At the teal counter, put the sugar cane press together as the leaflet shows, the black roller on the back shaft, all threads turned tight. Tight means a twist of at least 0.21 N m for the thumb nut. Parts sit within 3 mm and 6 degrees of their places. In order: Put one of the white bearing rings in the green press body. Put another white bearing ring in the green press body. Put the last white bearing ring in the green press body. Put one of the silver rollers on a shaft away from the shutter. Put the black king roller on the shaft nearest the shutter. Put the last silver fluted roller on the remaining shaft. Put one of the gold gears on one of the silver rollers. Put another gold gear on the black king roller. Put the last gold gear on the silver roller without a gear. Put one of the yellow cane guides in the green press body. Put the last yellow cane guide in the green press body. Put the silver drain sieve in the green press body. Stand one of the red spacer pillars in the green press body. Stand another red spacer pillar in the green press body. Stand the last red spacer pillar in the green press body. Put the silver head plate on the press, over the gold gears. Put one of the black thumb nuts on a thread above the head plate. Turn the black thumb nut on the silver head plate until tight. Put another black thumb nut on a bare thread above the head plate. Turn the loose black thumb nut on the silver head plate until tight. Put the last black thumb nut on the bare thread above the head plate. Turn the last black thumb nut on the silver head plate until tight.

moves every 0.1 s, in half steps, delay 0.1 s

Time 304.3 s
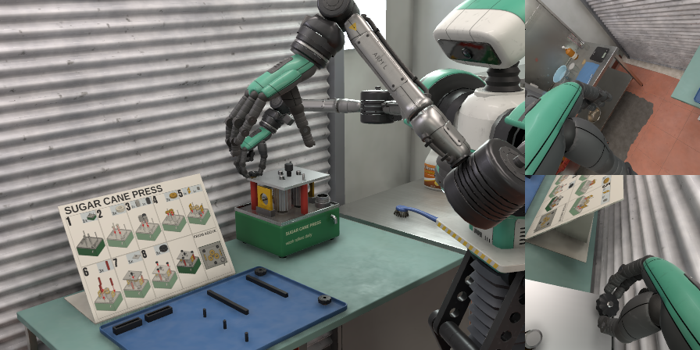C515 R488624727499600501408500462031t514526625i524571625m506572625r490540566l479539559e576570688 L501550492501600500598499519096t515512623i521394624m504394625r487393622l472396602e574559458

R502500500500530498500t502513497i499493499m500494499r500500497l500500498
R500502500500558500500t502518494i499492498m500492497
R501502496498572500500t502517495m500494498r500500497l501500497
R501502496498574500500t502512497i499494499m500497499r500500497e545432514
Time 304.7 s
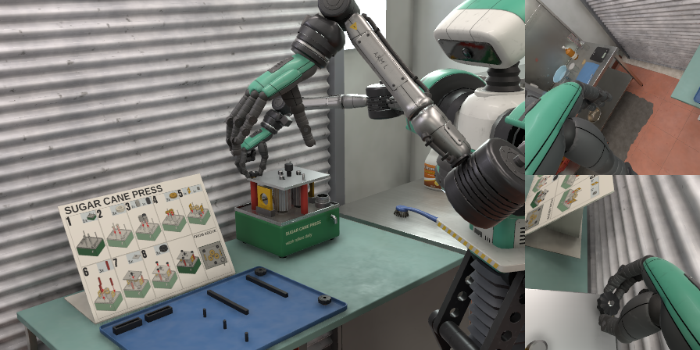C515 R488624727500600501401501484025t514529624i524569625m506568624r490540564l479539558e580566690 L501550492501600500598499519096t515512623i521394624m504394625r487393622l472396602e574559458

R500502498500576500500m500496499r500500497l501501497
R498502498500576500500t505513497i499492499m500494499r500500497
R498502498500576500500t505515496i499492498m500494498r500500497l500500498
R498504500500574500500t506516496i498491498m500493498r500501497l500500498
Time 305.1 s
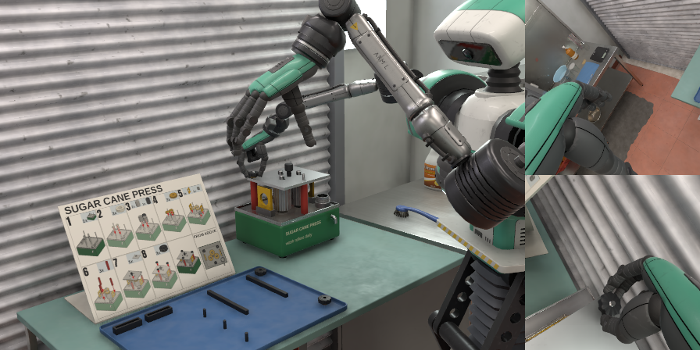C515 R488624727500600500409500541024t512529624i524568625m506569625r490540560l479540554e588553691 L501550492501600500598499519096t515512623i521394624m504394625r487393622l472396602e573559458

R500504500500580500500l500500498
R498504500502594500500r500501498l500501498
R498502502502584500500t503508498i499495499m500496499r500500499l500500499
R501502504502548500500t500499500i500499500m500499500r500499501l500500501
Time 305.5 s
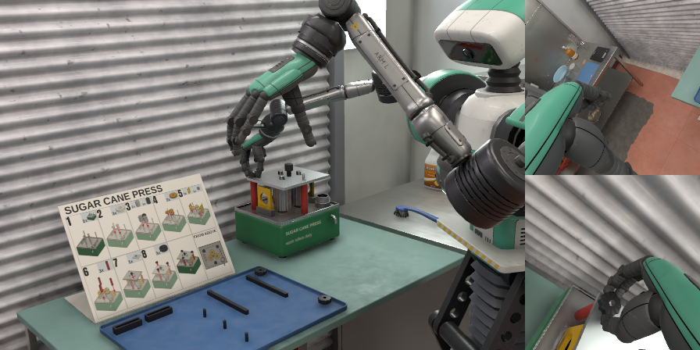C515 R488624726500600500446500584024t511530624i524569625m507569625r490541557l479540552e584557691 L501550492501600500598499519096t515512623i521394624m504394625r487393622l472396602e574559458

R501502504i500501500m500501500
Rt501498500i500502500m500502500
Rt502498500i500503500m500502500
Rt501497500m500502500
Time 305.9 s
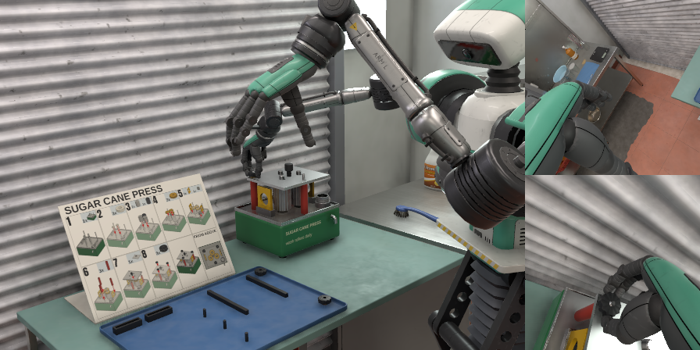C515 R488624726500600500451500587028t511528624i525571626m507571625r490540559l479540553e584560691 L501550492501600500598499519096t515512623i521394624m504394625r487393622l472396602e574559458

Ri500502500
R501502504500494500500t501497501i500501500m500499500
R500502502500460498500t501497501i500499500m500498500
R500502500500424498500t501497501
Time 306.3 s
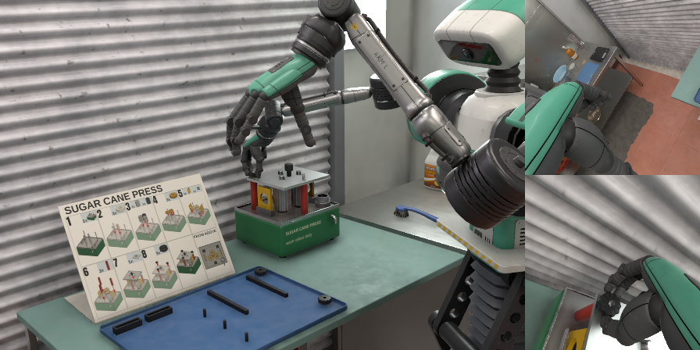C515 R488624726500600500443500582030t512527624i525572626m507571625r490540559l479540553e584557691 L501550492501600500598499519096t515512623i521394624m504394625r487393622l472396602e574559458

R502502502500412500500
R503502506500416502500t499496500
R501502506500424502500t502498501i499497500m500499500r500500507l500499506
R499500504500448502500t501503500i499494500m499500500
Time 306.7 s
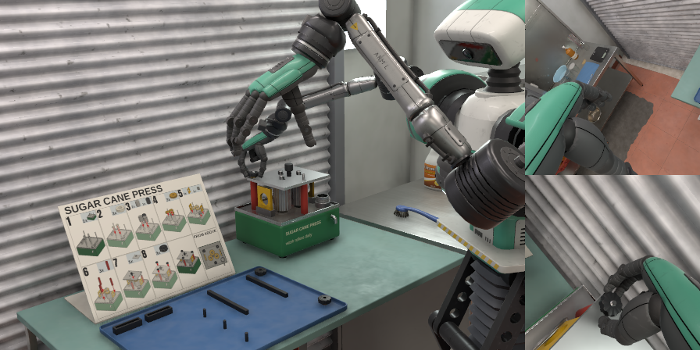C515 R488624726501600500408501538031t514525624i524571626m507571625r491539560l479540554e587553691 L501550492501600500598499519096t515512623i521394624m504394625r487393622l472396602e574559458

R498500502500474502500m499500500
R498502502t500505500i500499500m500501500
Rt500504500
R500502502t501510498i499493498m500495499
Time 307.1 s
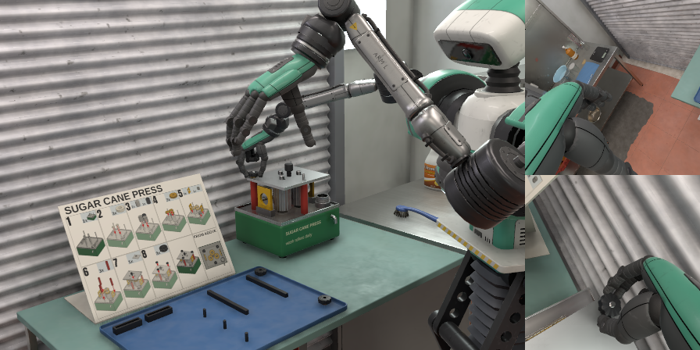C515 R488623726500600500404500528028t515527625i524569626m506572625r490540565l478539559e587554692 L501550492501600500598499519096t515512623i521394624m504394625r487393622l472396602e574559458

Rt502521493i498486496m500489496r500501498l501501498
Rt503532487i497480494m499484494r500500497
R498502502502502500500t503531487l501501497
R500502502502518500500t503532487i498480494m500486495r500500497
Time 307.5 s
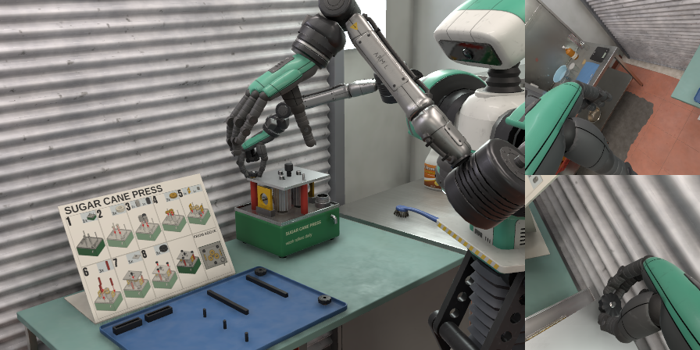C515 R488624726500600500404500527023t515529624i524567626m506569624r491540563l479540557e587554692 L501550492501600500598499519096t515512623i521394624m504394625r487393622l472396602e574559458

R501502504500538500500r500500497l500500498
R501502504500552500500m500486495l500500498
R501502504500554498500r500500497l500500498
R501502506502548498500t508531487l500500498
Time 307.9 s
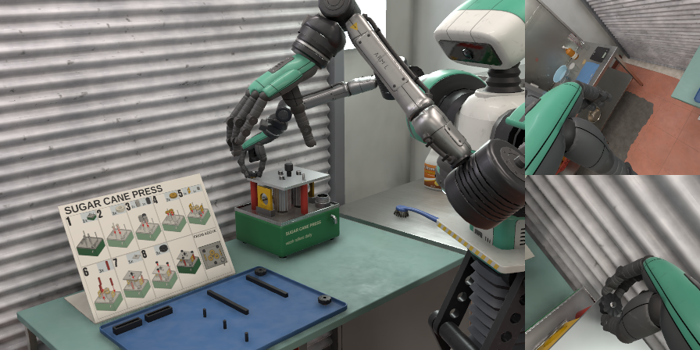C515 R488624726500600500416500555022t509530624i526564625m506569625r491540560l479540554e587551691 L501550491501600500598499519096t515512623i521394624m504394625r487393622l472396602e574559458

R501502508502540500500t511531487m499484494r499501497l500501498
R501500508502536500500t513532486i495485494l500501498
R503500508502534498500
R503500508502534498500
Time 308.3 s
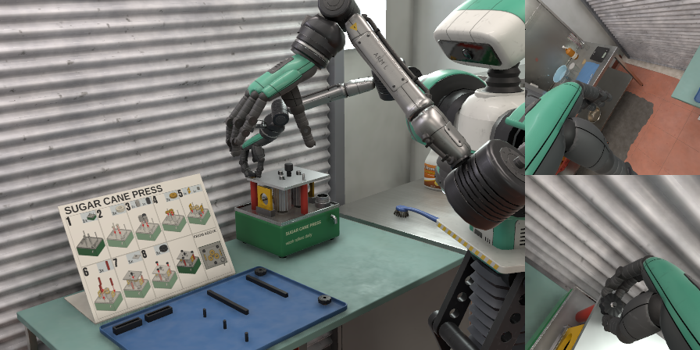C515 R488624726499600500431499572022t510530624i526564625m506569625r490541557l478541552e586552691 L501550491501600500598499519096t515512623i521394624m504394625r487393622l472396602e574559458

R503500508500534500500t512532486i496482493m500485494r500502499l500501499
R503500508500534500500
R503500508500534500500
R503500508502534498500t514532486r500501499
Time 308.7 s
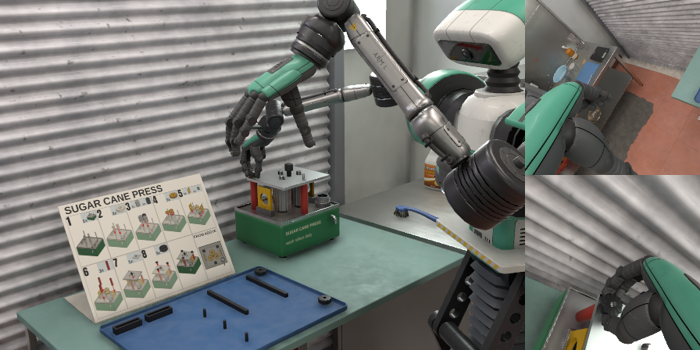C515 R487624726499600500450499587021t510530624i526564625m506569625r490542556l478542551e583559691 L501550491501600500598499519096t515512623i521394624m504394625r487393622l472396602e574559458

R505500505502534498500
R505498505500534498500
R503498506500534500500
R505498505500534500500t515532485
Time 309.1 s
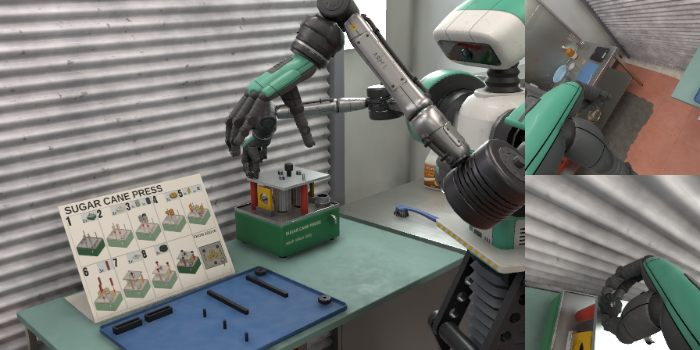C515 R487624726500600500470500595022t511530624i526564625m506569625r490543556l478542551e580570690 L500550492501600500598499519096t515512623i521394624m504394625r487393622l472396602e574559458

R505498505502534500500
R505498505502526498500t516533485
hold
hold
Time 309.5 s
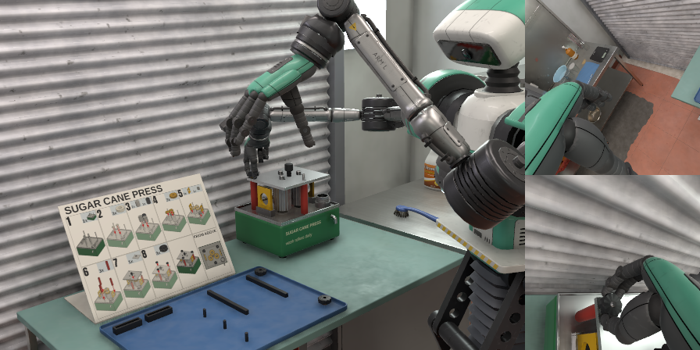C515 R487624726500600501485499599022t512530624i526564625m506569625r490543556l478542551e576576687 L500550492501600500598499519096t515512623i521394624m504394625r487393622l472396602e574559458

hold
R505498505500504500500t511521494i496489497m500491497
Rt502504500i499498500m500498500
Rt500499500i500501500m500501500
Rt500499500i500502500m500502500
Rt501499499i500502499
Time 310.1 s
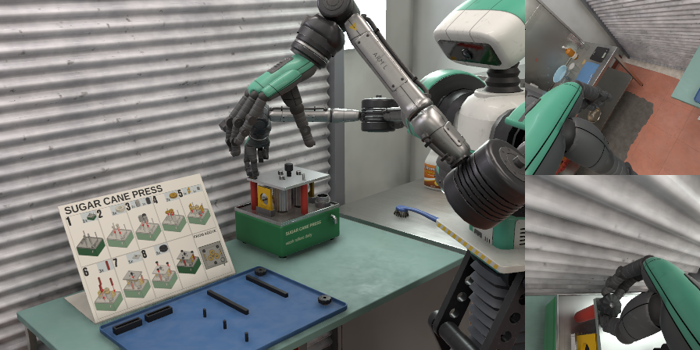C515 R487624726500600501486499599026t511527624i526566626m506569625r490543556l478542551e576576687 L501550492501600500598499519096t515512623i521394624m504394625r487393622l472396602e573559458

Rt501499500i500502500m500503500
Rt502495500i499505500m500504500r500499502l500499502
Rt503495500i498505500m500502500r500499504l500499503
Rt503496500i498503500m500500501r500497505l501498505
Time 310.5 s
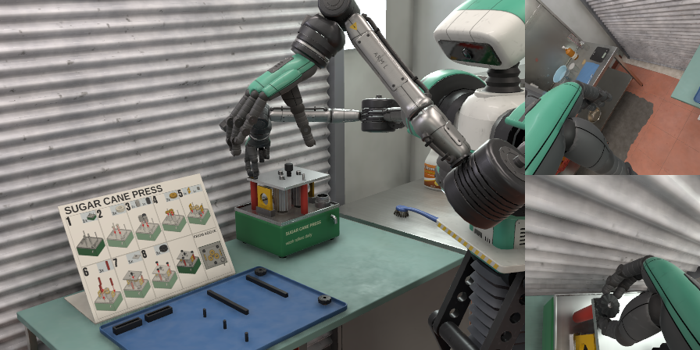C515 R488624727500600501487499599033t513523624i526570625m506573625r490542557l478542552e576576687 L501550492501600500598499519096t515512623i521394624m504394625r487393622l472396602e573559458

Rt502499500m500498500r500499506l500499503
Rt501501500l501498504
Rr500500504
Rl501499503
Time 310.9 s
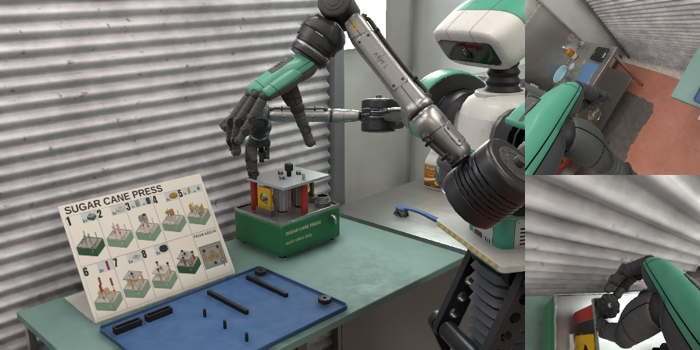C515 R488624727500600501487499599035t515521624i524572625m506572625r490541563l478539557e576576687 L501550492501600500598499519096t515512623i521394624m504394625r487393622l472396602e574559458

R500500498r500500502
hold
Rr500500501l500500501
hold
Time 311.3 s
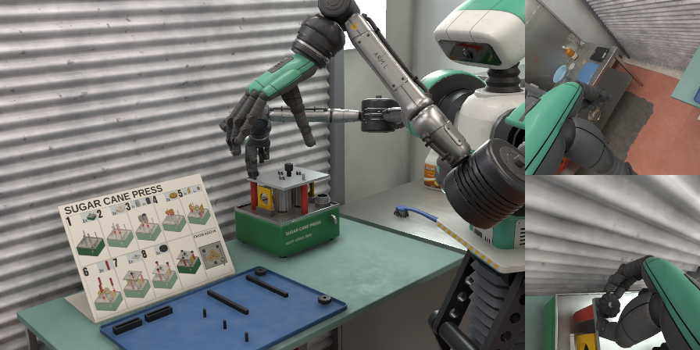C515 R488624726500600501486499599035t515522624i524572625m506572625r490540566l479539560e576576687 L501550492501600500598499519096t515512623i521394624m504394625r487393622l472396602e574559458

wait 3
R502500502500468500500
R502502502500436500500
R502502500500418500500
R502502498498420500500t499502500i499497500m500498500
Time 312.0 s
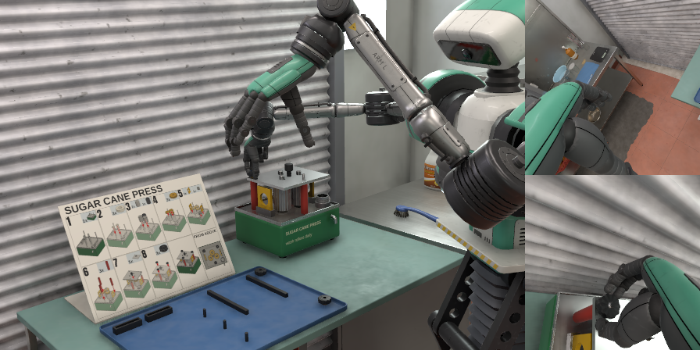C515 R488624727500600501460499592034t516523624i524572625m506572625r490540566l479539560e583561691 L501550492501600500598499519096t515512623i521394624m504394625r487393622l472396602e573559458

R502502500498448500500t498503500i499495500m500496500
Rm500496500
Rt499503500i500500499m500499500
Rt500503500i500501499m500501500
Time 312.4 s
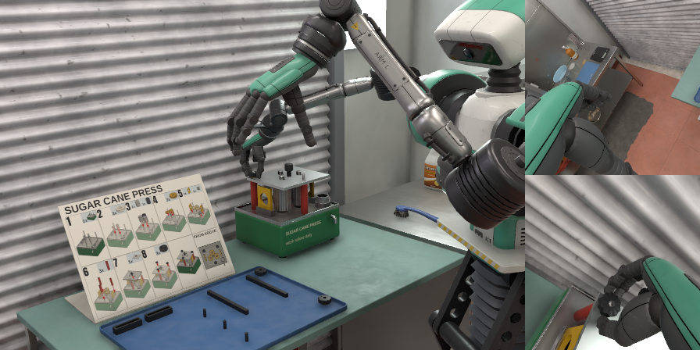C515 R488624726500600501434500575029t515525624i523569626m506569625r490540566l479539560e584552691 L501550492501600500598499519096t515512623i521394624m504394625r487393622l472396602e574559458

Rt500504500i500501500
Ri500502500
Rt500504500
Rt500501500i500501500
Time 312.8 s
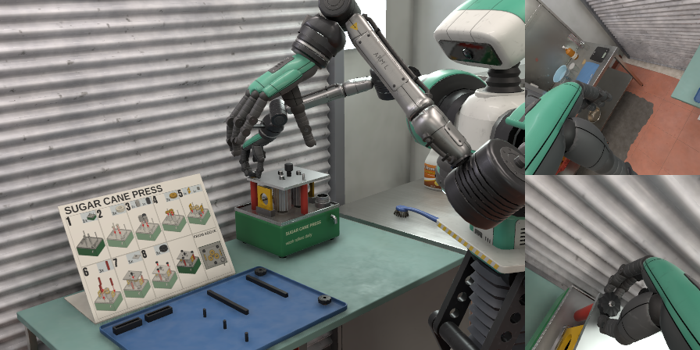C515 R488624726500600500434500576029t515527624i524571625m506570625r490540566l479539560e584552691 L501550492501600500598499519096t515512623i521394624m504394625r487393622l472396602e574559458

Rt501511497i499494499m500494498r500500499l500500499
Rt502523492i499488498m499488496r500500497l501500497
Rt503532487i498483496m499484494
Ri499485496r500500497
R498500502500512500500t504531487m500485494r500500497l501500497
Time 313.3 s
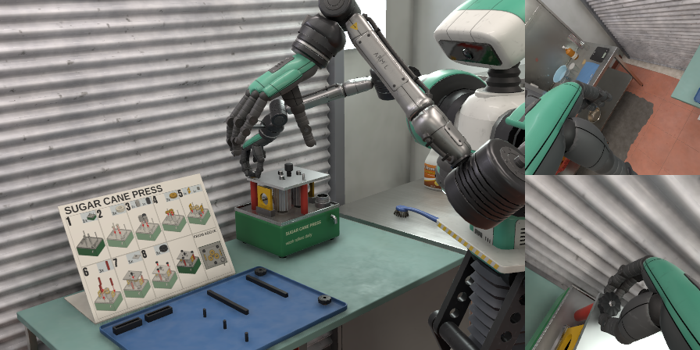C515 R488624726500600500434500575024t514529624i524568625m506568625r490540563l479539557e584552691 L501550492501600500598499519096t515512623i521394624m504394625r487393622l472396602e574559458

R498500502500522500500
R498502502500530500500r500500497
R498502500502530500500r500500497l500500498
R500500502502532500500
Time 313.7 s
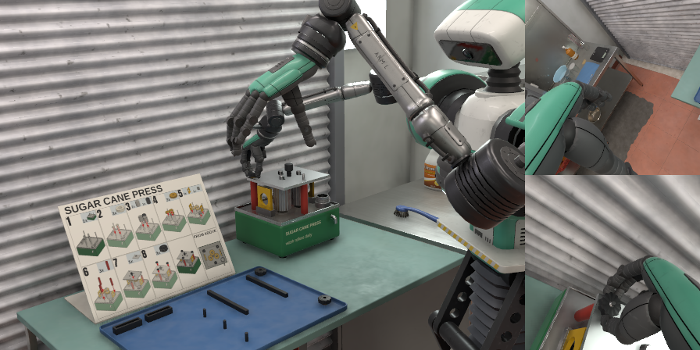C515 R488624726500600500448500586023t511529623i525567625m507569625r491540560l480539554e583557691 L501550492501600500598499519096t515512623i521394624m504394625r487393622l472396602e574559458

R500500502500532500500t510531487r500501497l500501498
R501500504500532500500
R501500504500530500500
R503500504500530500500t511531487i497488496m499484494r499501499l500501499
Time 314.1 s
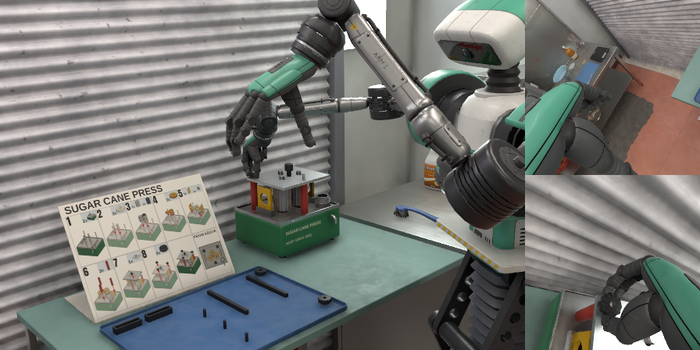C515 R487624726500600500467500594023t511530623i525566625m507569625r491541557l479540552e581571690 L501550492501600500598499519096t515512623i521394624m504394625r487393622l472396602e574559458

R501500504500530500500
R503500504502522500500
Rt513531487r500501499l500501499
hold
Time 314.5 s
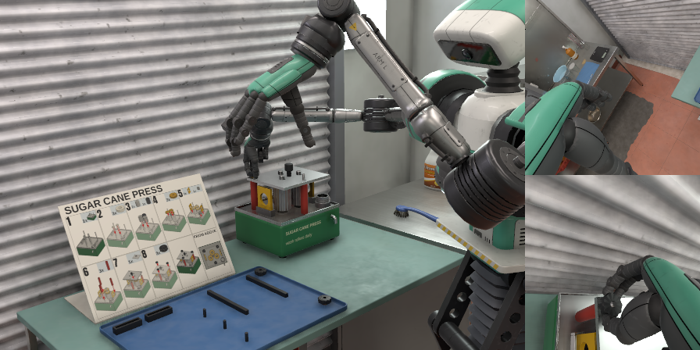C515 R487624726499600501480499598022t510530623i525565624m507569625r490541557l479541551e578576688 L501550491501600500598499519096t515512623i521394624m504394625r487393622l472396602e574559458

R503500504
Rt515531487i496488496m498483493r500501500
hold
Rt508516495i498494498m499491497
R505500503500502498500t499500500i501500500m501500500r500499500
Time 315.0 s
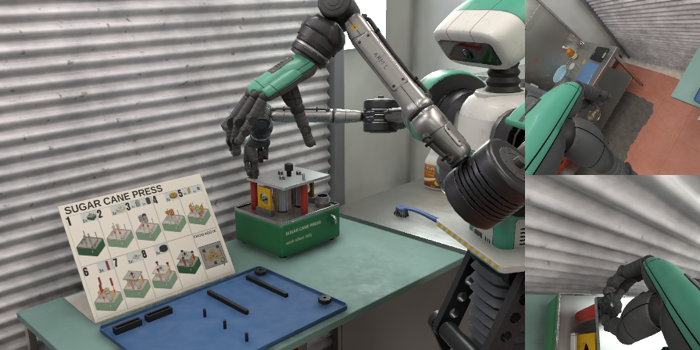C515 R487624726500600501480499598023t511530623i524566624m506569625r490543556l478542551e578577688 L501550492501600500598499519096t515512623i521394624m504394625r487393622l472396602e574559458

Rt500499500i501501500m501501500
Rt500499500i500502500m501502500
R502500502500502500500t500499500i500502500m500502500
Rt500498500i500502500m500503500
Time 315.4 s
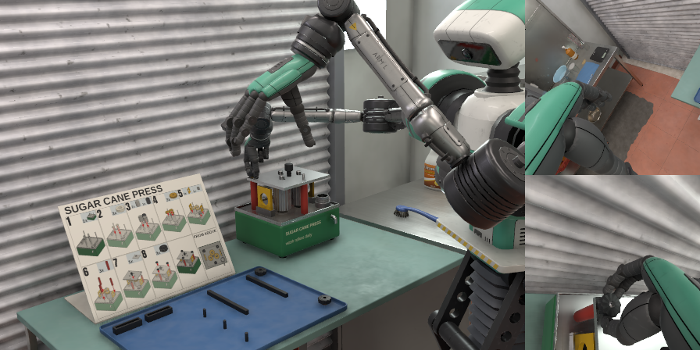C515 R488624726500600501481499598028t510527624i525569625m507571625r490542556l478542551e577577688 L501550492501600500598499519096t515512623i521394624m504394625r487393622l472396602e573559458

R502502502500482500500i500502500m500501500
R500502502500452500500t500498499m500499500e539406526
R500502500500428500500t499498499i500499500
R504502499498420500500
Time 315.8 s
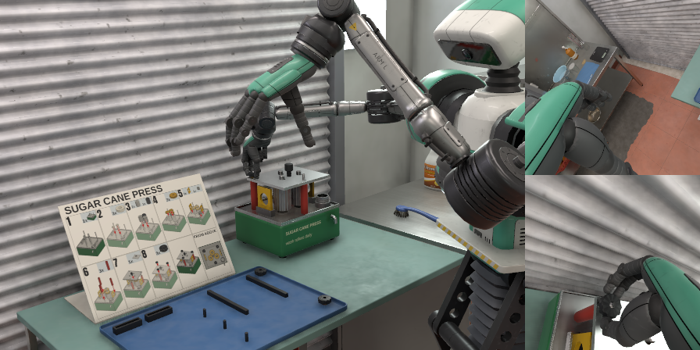C515 R488624727500600501455499589031t511525623i525570625m507571625r490542556l478542551e583563691 L501550492501600500598499519096t515512623i521394624m504394625r487393622l472396602e574559458

R502500500498434500500t504497502i498497501m499496501r500499510l501497509
R503500504500464502500t504496502i498497501
Ri499501500m500495500
Rm500494500
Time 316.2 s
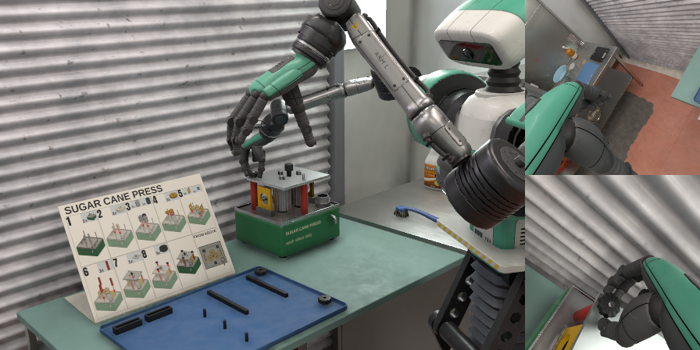C515 R488624727500600501430499572030t513523624i524569626m506568626r490540565l479539559e585551691 L501550492501600500598499519096t515512623i521394624m504394625r487393622l472396602e574559458

R500502498t502500500i500499499m500499499
Rt502509499i499494499m500495498r500500499l500501499
Rt503520495i498488498m500490495r500500497l500500498
Rt504531490i498483496m499485494l500500497
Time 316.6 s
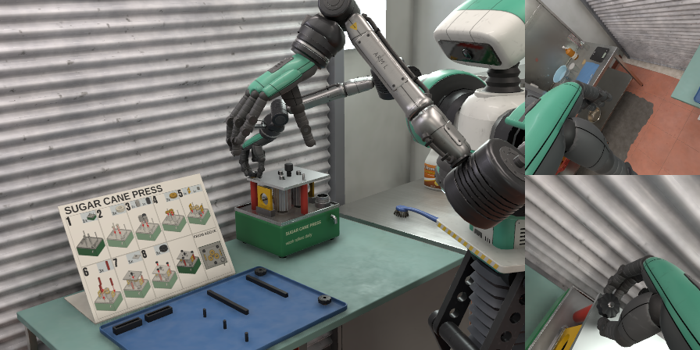C515 R488624727500600501430499572025t515527624i524567625m506566625r490541565l479539559e585551691 L501550492501600500598499519096t515512623i521394624m504394625r487393622l472396602e574559458

Rt504530489i498483495m499484493r500500497l501500497
Rt504530488i498482494m499483493r500500497
R500502500500506500500l501501498
R500502500500518500500r500500497l500500498
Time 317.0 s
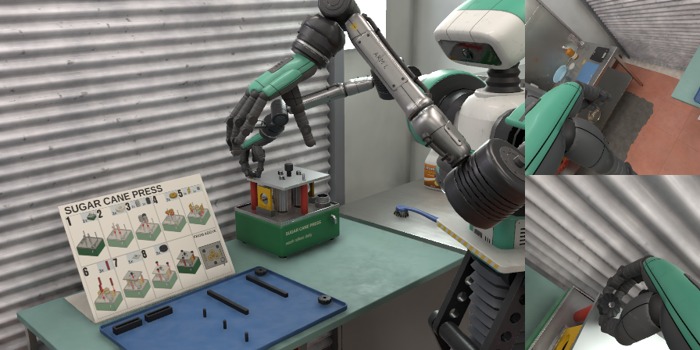C515 R488624727500600501431499572023t514528623i525566625m506566625r490541561l479539555e585552691 L501550492501600500598499519096t515512623i521394624m504394625r487393622l472396602e574559458

R500500500500526500500l500500498
R500500498500530500500r500500497l500500498
R500502498500532500500
R502500500500532500500t509530489r499501498l500501498
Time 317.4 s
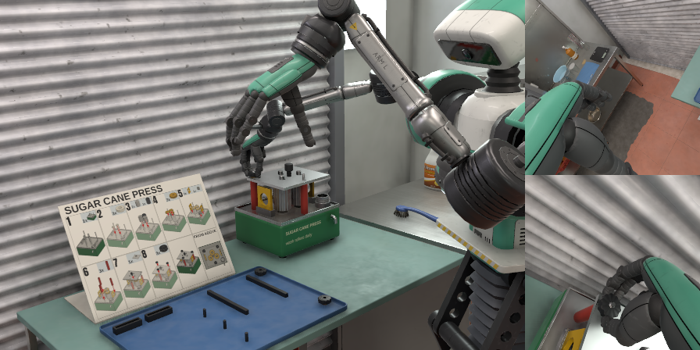C515 R487624726500600501446499584023t510528623i525565625m506566625r491540558l479539553e584556691 L501550492501600500598499519096t515512623i521394624m504394625r487393622l472396602e574559458

R502500500500530498500
R502500500500530498500t512530488m499482492r500501498
R502500500500532500500
R504500499500532500500t515531488m499481491r500501499l500501499
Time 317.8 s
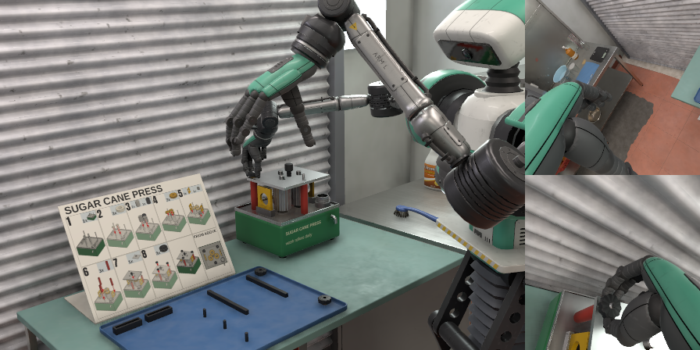C515 R487624726500600501464499593022t507528623i525563625m507567626r490541557l479540552e581568690 L501550492501600500598499519096t515512623i521394624m504394625r487393622l472396602e574559458

R504500499500526500500
R504500499500516498500t517531488i496486495m498479490r499502499
hold
hold
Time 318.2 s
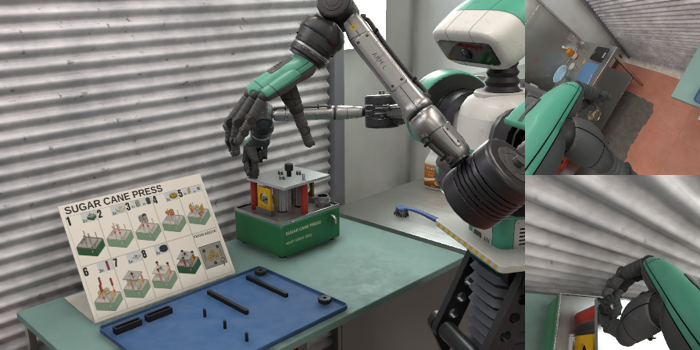C515 R487624726500600501474499597023t511528623i524563625m507569626r490543556l478541551e579574689 L500550492501600500598499519096t515512623i521394624m504394625r487393622l472396602e574559458

hold
Rt507516496i499493498m499488496
Rt499500500i501500500m500499500
R506498501t500499500i500501500m500501500
Rt500498500i499502500m500502500
Rt500498500i499501500m500502500
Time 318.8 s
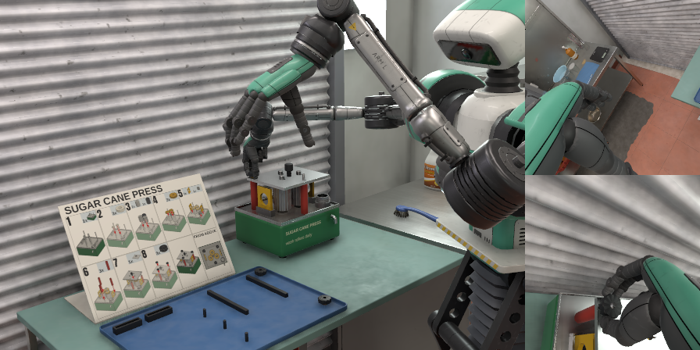C515 R487624726500600501475499597027t511526624i525566625m508570626r490543556l478541551e579574689 L501550492501600500598499519096t515512623i521394624m504394625r487393622l472396602e573559458

Rt500497500i499501500m500503500
Rt501492500i499506500m500505499r500498504l500500502
Rt503494501i499508500m499503499r500499503l500499503
Rt503496501i499508500r500498507l501498506
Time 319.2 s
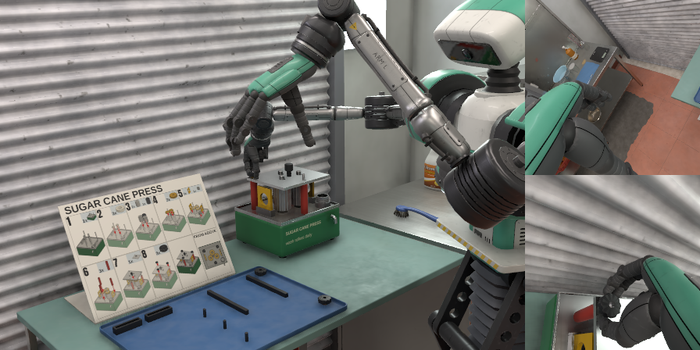C515 R488624726500600501475499597036t512521624i524570625m508574626r490542557l478541552e579574689 L501550492501600500598499519096t515512623i521394624m504394625r487393622l472396602e573559458

Rt502500501i500503500m499499500r500500504l500499504
Rt502501500i500499500r500500504
R500498500r500500502l500500502
R500486500r500500502
